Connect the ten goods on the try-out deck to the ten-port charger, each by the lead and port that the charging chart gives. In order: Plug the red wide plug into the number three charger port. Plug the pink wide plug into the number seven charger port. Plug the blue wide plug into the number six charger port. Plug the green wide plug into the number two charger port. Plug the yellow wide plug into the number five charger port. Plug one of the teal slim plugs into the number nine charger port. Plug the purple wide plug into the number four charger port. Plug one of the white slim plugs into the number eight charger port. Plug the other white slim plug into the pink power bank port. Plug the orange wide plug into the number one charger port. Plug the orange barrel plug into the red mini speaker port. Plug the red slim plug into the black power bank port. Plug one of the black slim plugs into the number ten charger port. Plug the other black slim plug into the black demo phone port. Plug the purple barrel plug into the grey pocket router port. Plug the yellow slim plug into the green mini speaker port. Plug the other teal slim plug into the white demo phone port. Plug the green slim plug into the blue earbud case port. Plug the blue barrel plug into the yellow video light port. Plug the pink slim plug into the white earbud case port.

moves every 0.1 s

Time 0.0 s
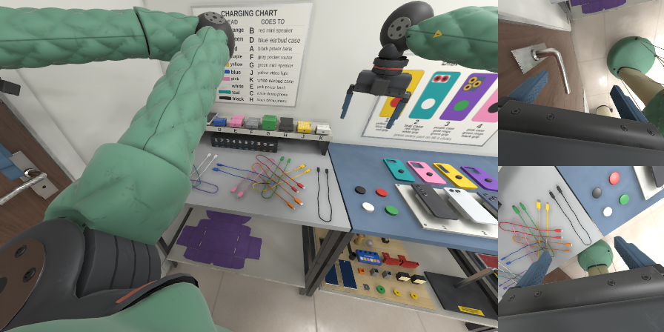C538 R585555372500600500582500443110e658517271 L369559323500600500582500443110e474505388 E535538

R500499498 L500499498
R500497498 L500497498
R500493498e498499505 L500493498e509501501
R500488498e498493504 L500488499e509496501
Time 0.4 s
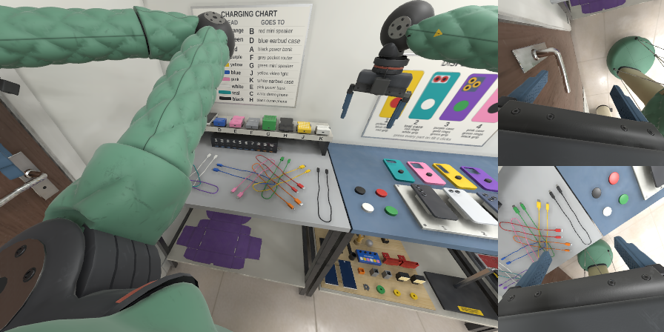C538 R584555372500600500582500443110e658517270 L369558323500600499582500443110e474506388 E535538

R500484498e498488504 L500484498e509491501
R500480498e498485505 L500480498e510488500
R500475499e498482505 L500475498e510484500
R500471499e497480505 L500471499e510483500
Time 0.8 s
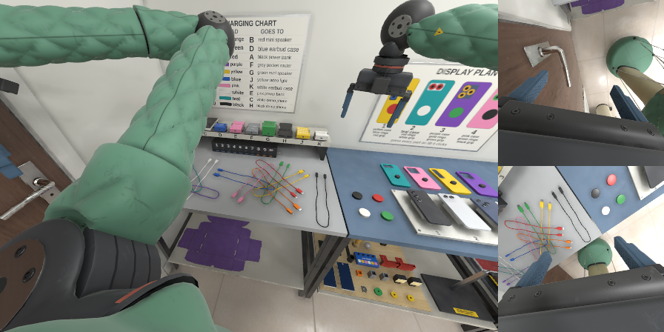C538 R584554372500600500582500443110e658517270 L369558323500600500582500443110e474506388 E535538

R500474498e498481505 L500474498e510485500
R500477498e498483504 L500477498e510486501
R501479499e498484505 L500479498e510487501
R501479499e498484505 L500479499e510486501
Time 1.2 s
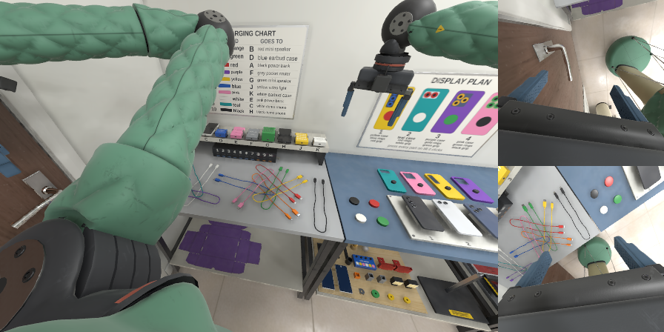C538 R584553372500600500582500443110e658517270 L369557323500600499582500443110e474505387 E535538

R500478498e498483505 L500478499e510486501
R500479498e498483504 L500479498e510486501
R500477498e498483504 L500477498e510486501
R500479498e498484505 L501479498e510487501
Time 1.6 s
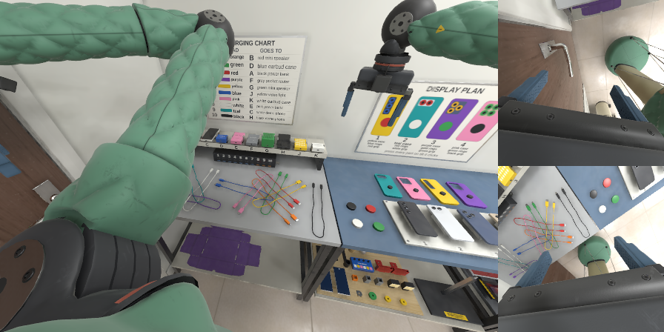C538 R584553372500600500582500443110e658517270 L369557323500600500582500443110e474505387 E535538

R500478498e498483505 L501477498e510486501
R500477498e498482505 L500476498e510485501
R500478498e498483505 L500478498e510486501
R500477498e498482505 L500478498e510485501
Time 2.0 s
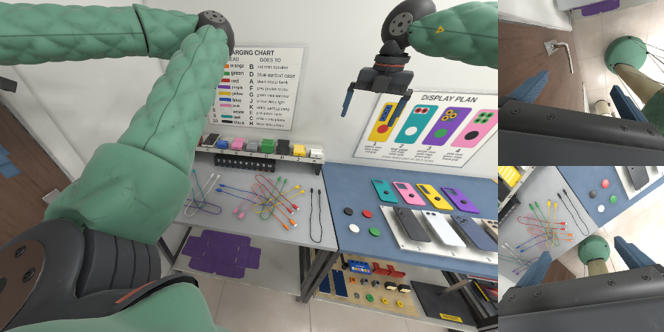C538 R584553372500600500582500443110e658517270 L369557323500600499582500443110e474505387 E535538

R501476498e498482505 L500477498e510485501
R501477498e498482505 L500477498e510485501
R500477498e498481505 L500476498e511484501
R500476498e497481505 L500476498e511484500
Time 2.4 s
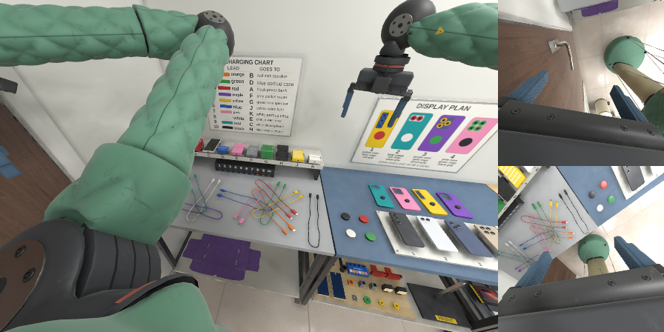C538 R584554372500600500582500443110e658517270 L369557323500600499582500443110e474506387 E535538

R500476499e497482505 L500477498e511486500
R500480498e498485505 L500479498e511489501
R500479498e498485505 L500478498e511488501
R500480498e498486505 L500480498e510488501
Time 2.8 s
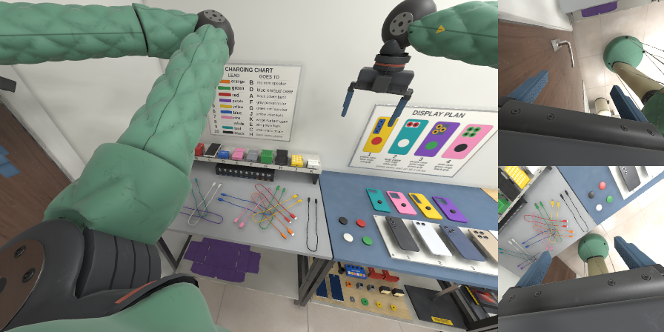C538 R584553372500600500582500443110e658517270 L369557323500600499582500443110e474505387 E535538

R500483498e498486505 L500484498e510489502
R500488498e499490505 L500489498e510493502
Re499496504 L500493498
hold
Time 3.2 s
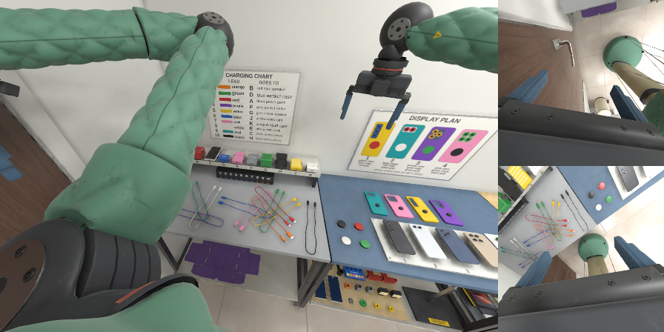C538 R584555372500600500582500443110e658517270 L369559323500600499582500443110e473505388 E535538

hold
hold
hold
L511486493503503497460
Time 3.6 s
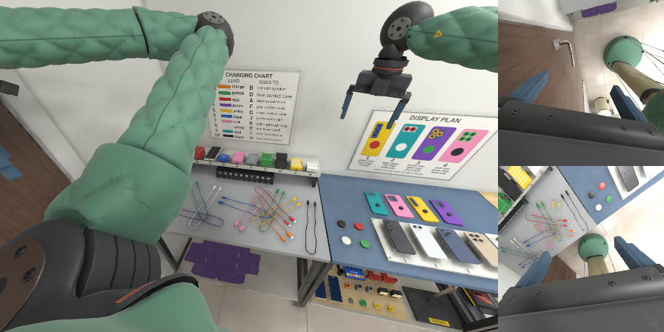C538 R584555372500600500582500443110e658516270 L370558323500600500582499443110e473505387 E535538

L523473488505507493460
L531464481507509490460
L532462476507510490460
L533460468508511489460
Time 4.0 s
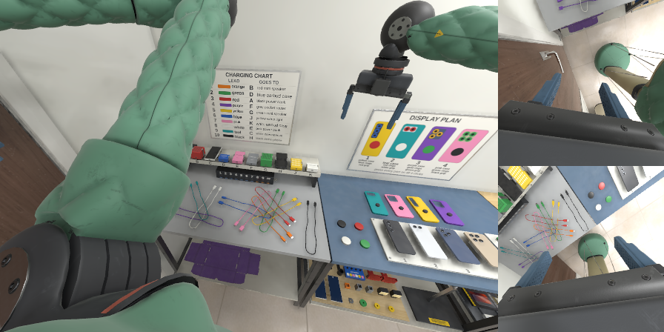C538 R584555371500600500582500443110e658516270 L382544315514599509573496432056e477488378 E535538

R500498499 L532460462510511489460e513445460
L529464456511511489475e509443455
L529466450511511489500e506443449
L527471444511511489500e502445445
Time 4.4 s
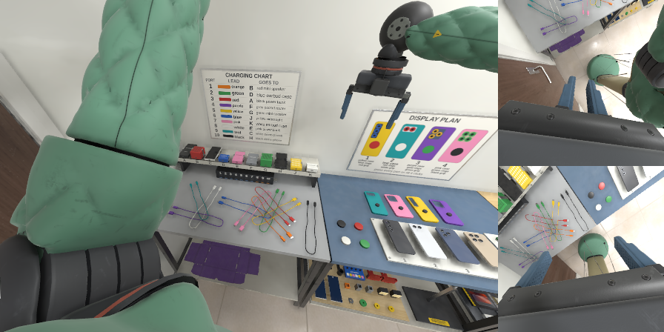C538 R584555372500600500582500443110e657516270 L395530296531593521561497421020e476461358 E535538

L526476441512511489500e499448440
L524484441512510490500e496454439
L523489441512509491500e495458437
L521495445511508492500e493465440
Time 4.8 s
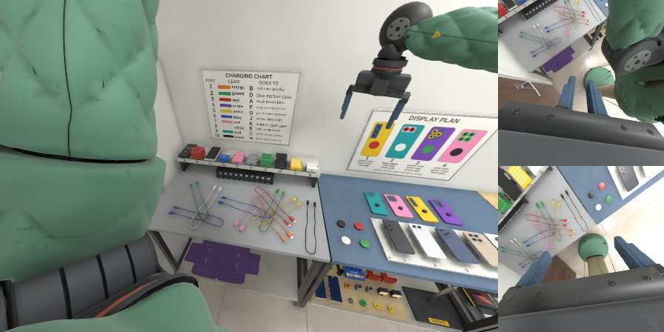C538 R584555372500600500582500443110e657516271 L405524273546583532550505414020e471438329 E535538

L519500449510507492500e493472442
L517503454509507493500
L514505461508506494500
L509503476505504496500
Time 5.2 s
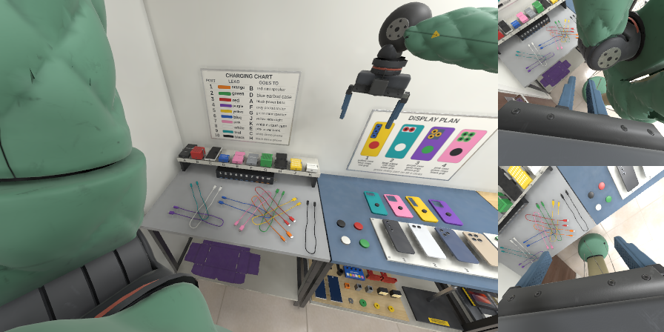C538 R584555373500600500582500443110e657517272 L412526256556573539544513411020e465426304 E535538

hold
hold
hold
hold
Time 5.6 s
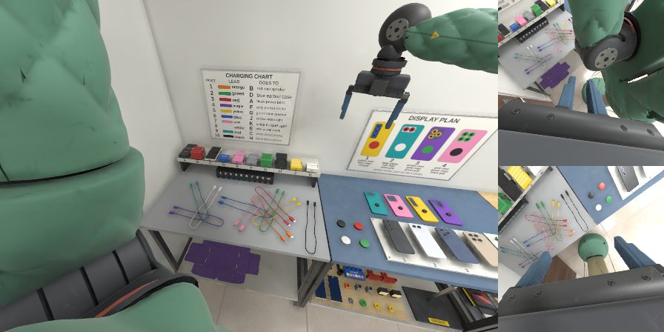C538 R584555373500600500582500443110e657517272 L412526256557573538543513411020e465425301 E535538

hold
L498498494
hold
hold
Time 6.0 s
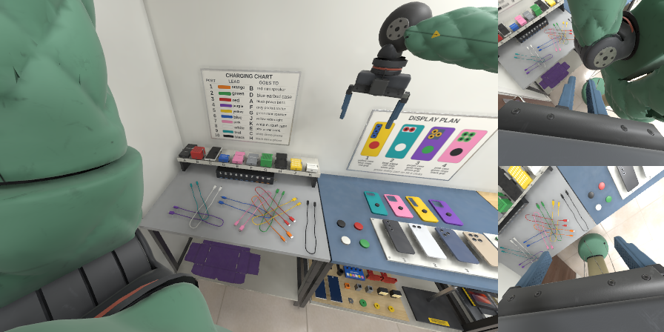C538 R584555373500600500582500443110e657516272 L412525255557573538543513411020e464425301 E535538

hold
hold
hold
R499499498
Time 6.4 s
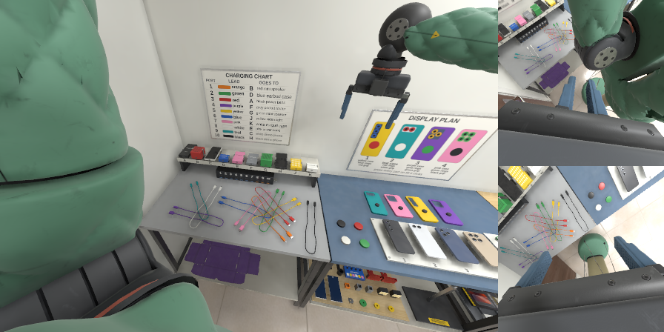C538 R584555373500600500582500443110e657517272 L412525255557573538543513411020e464425301 E535538

R496500498501501502500
R493501498501503504500
R491504498501504505500e501507502
R488506499501505507500e501505501
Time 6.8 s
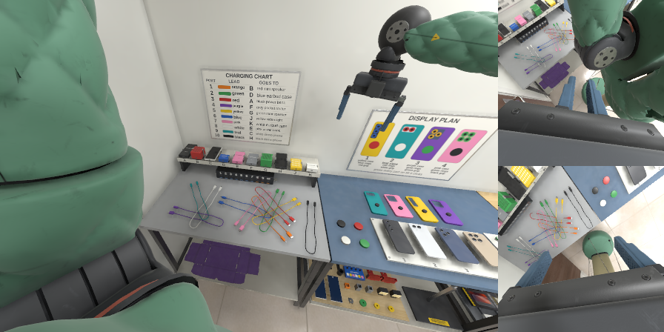C538 R581557373494600501580505440110e658518272 L412525255557573538543513411020e464425301 E535538

R484507499501507509500e502508501
R481507499501509511500e503511501
R478507499500510513500e504512500
R476506498500511514500e504513500
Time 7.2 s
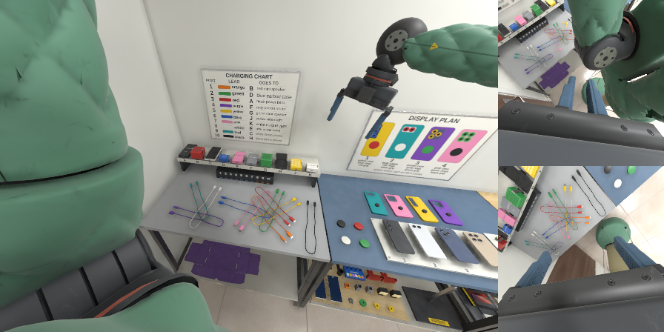C538 R573560373478597503569518430110e659521271 L412525255557573538543513411020e464425301 E535538

R473506498499513516500e505515499
R471505497498514518500e505518500
R469504497497516520500e506517498
R468502498495518521500e506517498
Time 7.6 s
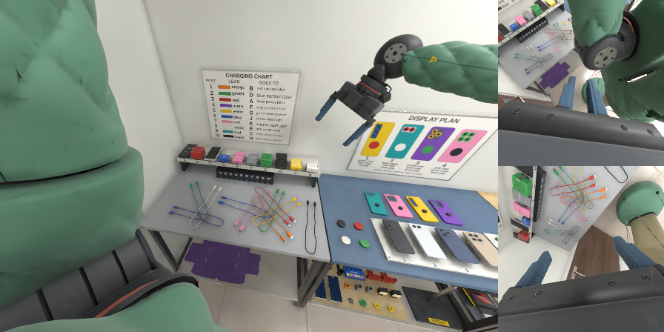C538 R560563373454589507545530416110e662526270 L412525255557573538543513411020e464425301 E535538

R468499498493519523500e506519498
R468496498491520524500e506521498
R469493499489521525500e507522496
R470491500486523528500e507523496
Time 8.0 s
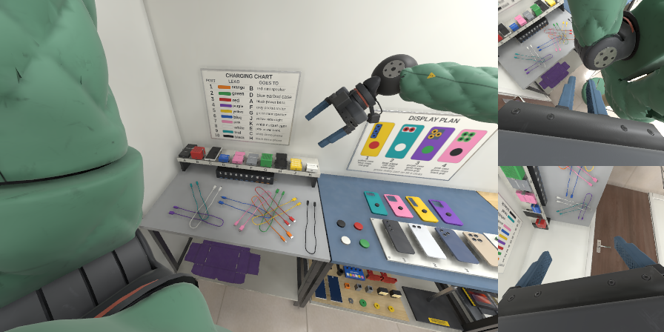C538 R547561373429570513507525404110e664532268 L412525255557573538543513411020e464425301 E535538

R473488501484523529500e508524494
R476486502481524530500e507525495
R481485504479524531500e507525494
R485483506476524532500
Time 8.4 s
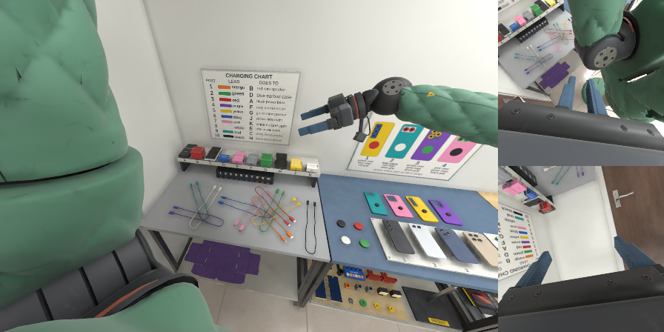C538 R537556375412540526468490406110e667539266 L412525255557573538543513411020e464425301 E535538

R491484508474524533500
R497486509473523534500
R504489511471523535500
R509492513469523536500
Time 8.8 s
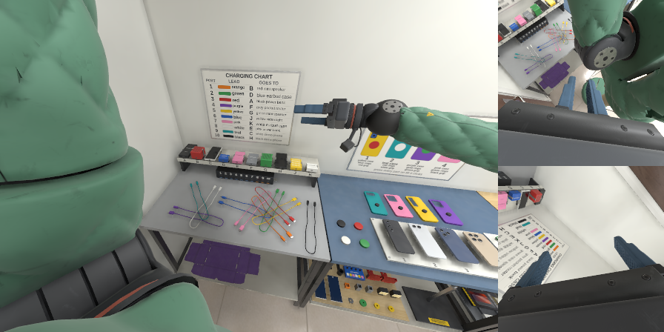C538 R537551380412511546459436435110e670548262 L412525255557573538543513411020e464425301 E535538

R514496514468522536500
R520503514468522537500
R524509513469522536500
R528516511469522537500e504529490
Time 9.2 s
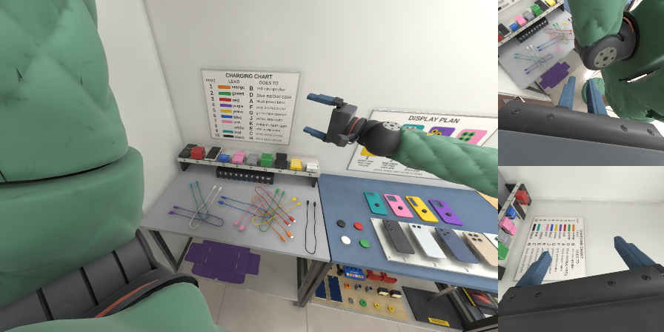C538 R546554386430496571491402485110e672557258 L412525255557573538543513411020e464425301 E535538

R530522509470521537500e504526490
R532529506470522537500e503526489 Le508503507
R534535502470522536500e503523489
R532538497471522534500e503520489
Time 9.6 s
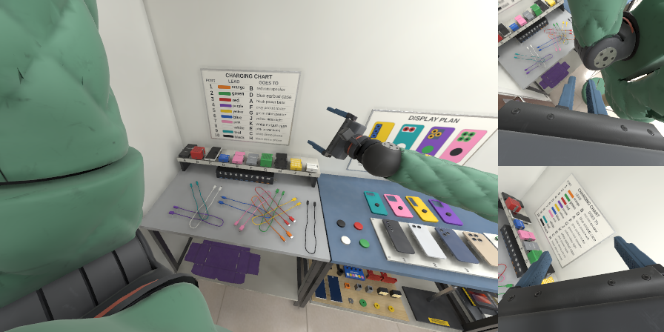C538 R560567388457502590545413523110e674567253 L412525255557573538543513411020e464425301 E535538

R532545492472523533500e502522489
R531548487473525532500e502521489
R529549482475525530500e502516490
R526550477477525527500e502515490
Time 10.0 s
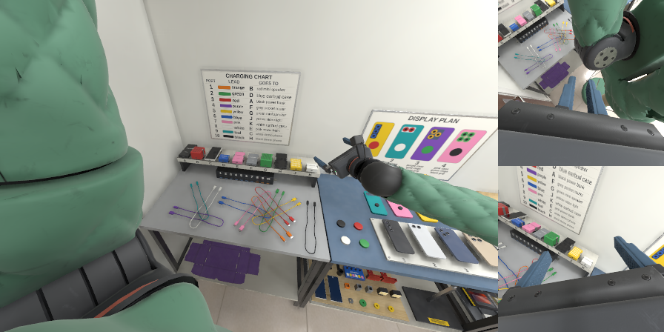C538 R573588383485525596586455525110e675575248 L412525255557573538543513411020e464425301 E535538

R525551472477525525500e501515490 L499499499
R523549468478525523500e501514490
R519547464480525521500e502512490
R516542462482524517500e501512491
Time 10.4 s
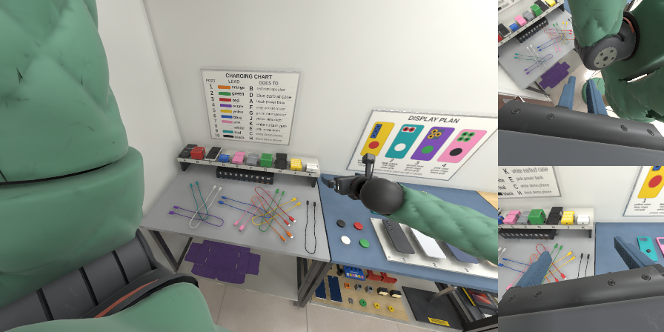C538 R583609369506552585600491499110e676582243 L412525255557573538543513411020e464425301 E535538

R514539461482523515500e500512492
R513537459483523513500e500512492
R511532459485521511500e500509492
R509528460486520508500e501508493
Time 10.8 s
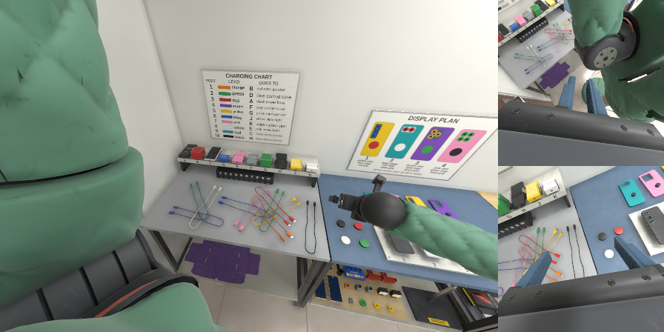C538 R589625352519572566594505467110e677587238 L412525255557573538543513411020e464425301 E535538

R508523463487518506500e500509494
R506520464488517505500e500507495
R505517467490515504500
R504513471491513503500
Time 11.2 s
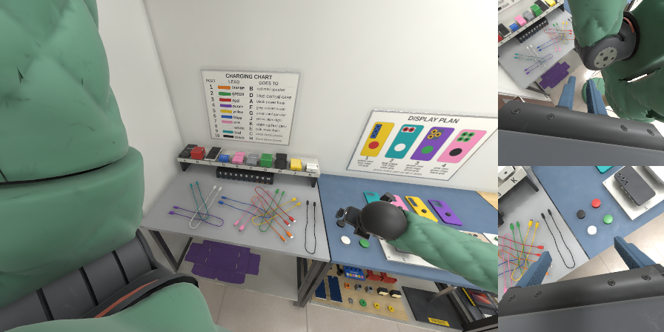C538 R592634337527583548583505445110e677590235 L412525255557573538543513411020e464425302 E535538

R503510474492511502500
R502507478494509501500
R502506482495508501500e500501498
R501504487496506500500
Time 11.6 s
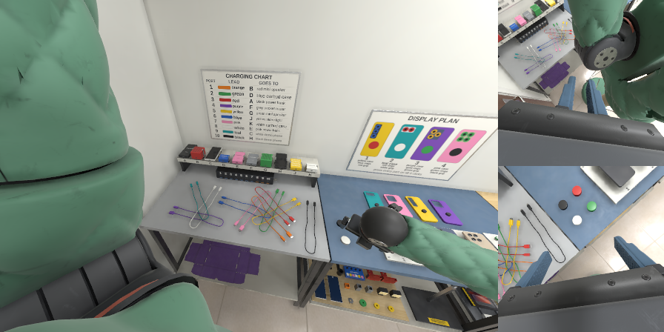C538 R593638328531588537575501434110e676592233 L412525255557573538543513411020e464425302 E535538

R500502491497504500500
R499500495
hold
hold
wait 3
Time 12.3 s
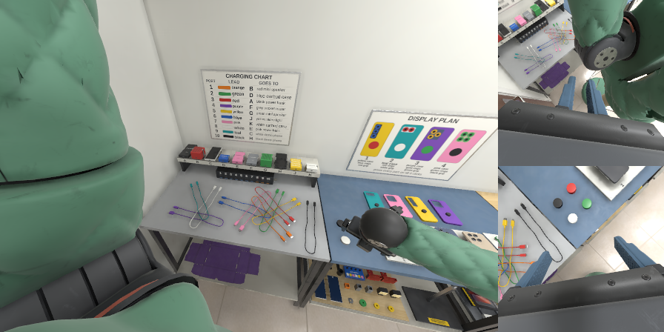C538 R594638327532588534574500432110e676592233 L412525255557573538543513411020e464425302 E535538

R498497499
hold
hold
hold
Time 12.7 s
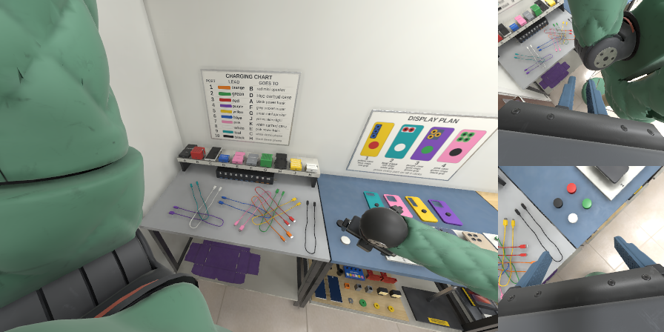C538 R593638327532588535574500432110e676592233 L412525255557573538543513411020e464425302 E535538

B500501502
B503505509
B506512521
B510520535
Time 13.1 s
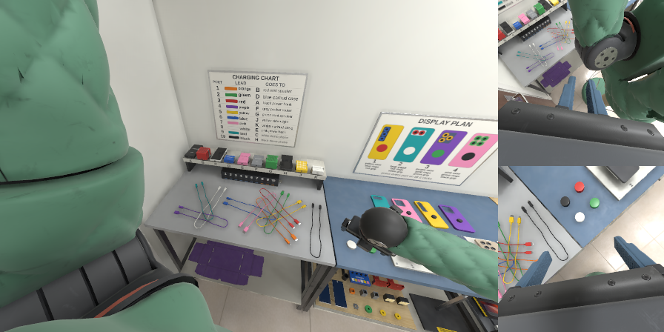C538 R593638328531588535574501432110e676593232 L412525256557573538543513411020e465425303 E535538

B513528548
B515534559
B517538567
B519543575
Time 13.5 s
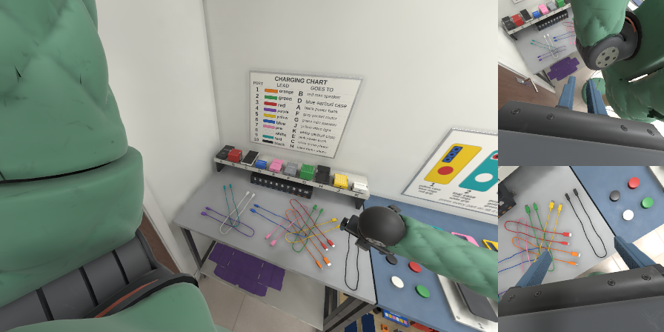C538 R592638327532588534574500432110e677593227 L411526256557573538543513411020e466425301 E535538

B519544576
B519544576
B519542573
B518540569
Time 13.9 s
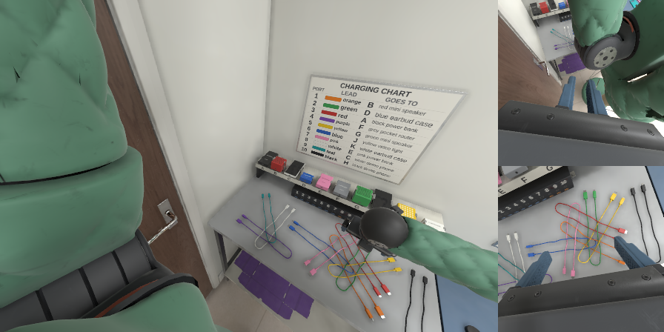C538 R593638326532588534574500432110e678592226 L412525255557573538543513411020e467425299 E535538

B516535561
B513529551
B510522538
B507514524
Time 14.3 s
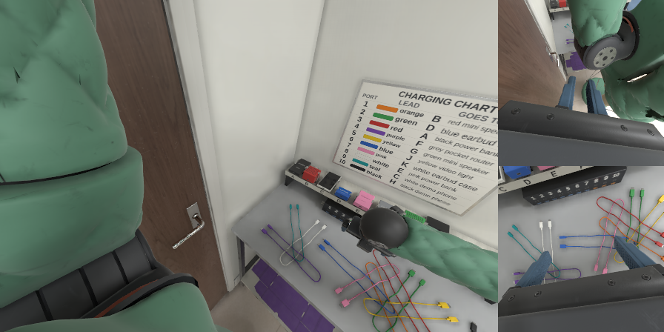C538 R594638326532588534574500432110e678592229 L412526254557573538543513411020e466425299 E535538

B503506512
hold
hold
hold
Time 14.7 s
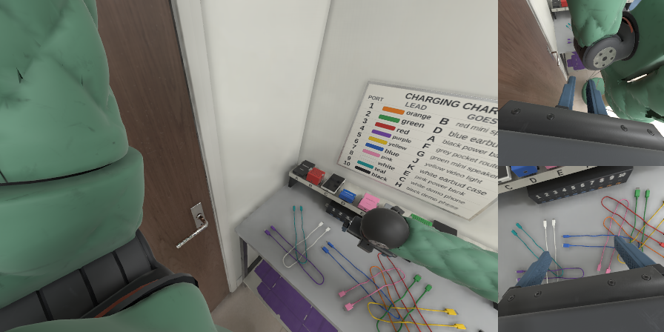C538 R593638327532588535574500432110e676592234 L412525255557573538543513411020e464425302 E535538

hold
hold
hold
hold
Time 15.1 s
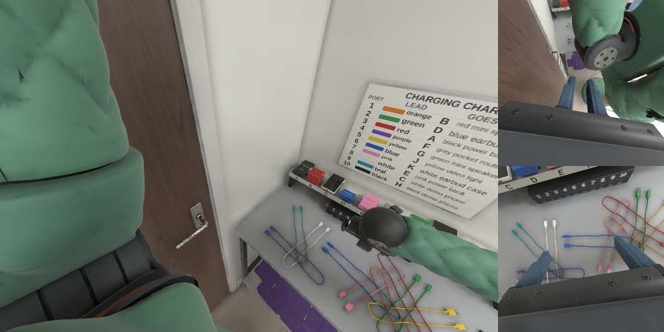C538 R593638327532588534574500432110e677592233 L412525255557573538543513411020e465425301 E535538

hold
hold
hold
E492503
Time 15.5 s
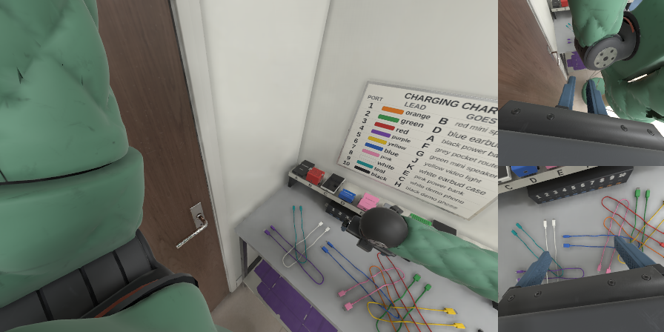C538 R593638327532588535574500432110e676592234 L412525255557573538543513411020e464425302 E535538

E468512
E435524
E402536
E380545
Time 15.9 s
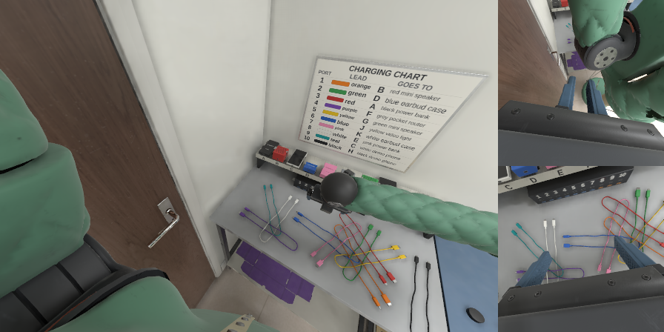C544 R562636350521588542589500455110e668590283 L408523231544573552566513426020e445423290 E519544

E376546
E388542
E418530
hold
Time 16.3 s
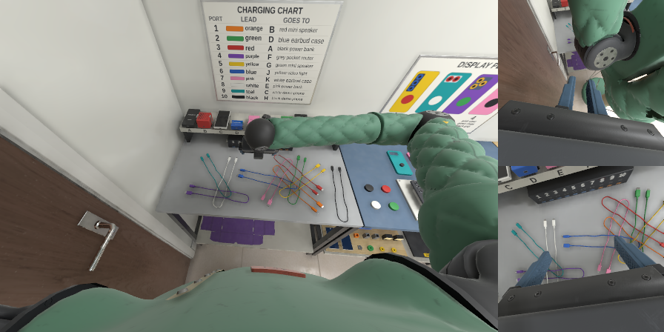C554 R504632367501588547600500498110e628587353 L417520193517573566592513462020e424419263 E493553

hold
hold
hold
hold
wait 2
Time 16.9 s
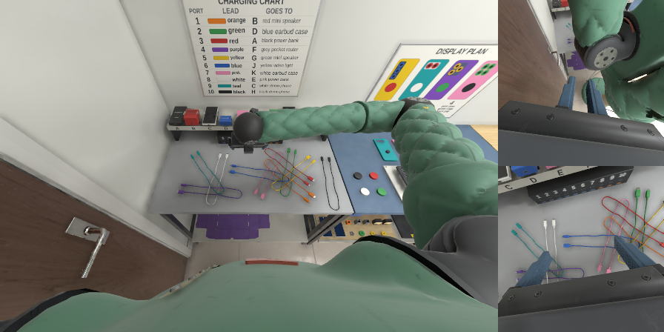C555 R498632367499588547600500503110e623587359 L418520190514573567593513466020e423419259 E491554

R512505498500489500460
R525511498500478500460
R534514498500469500460
R534515498500464500460e564477457
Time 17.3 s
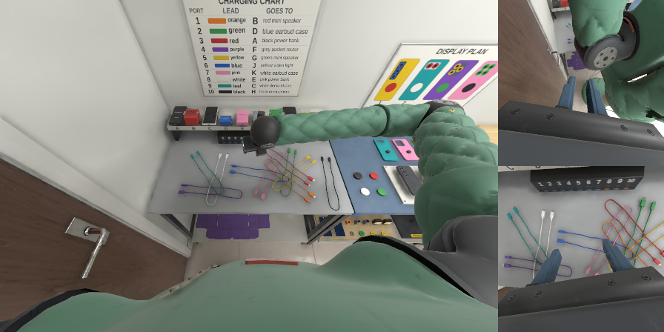C555 R507636367486588544595500530070e640583349 L418520190514573567593513466020e424419259 E491554

R533515498500461501460e559474454
R529513498500461501467e550474457
R525512498500463500500
R522510499500464500500
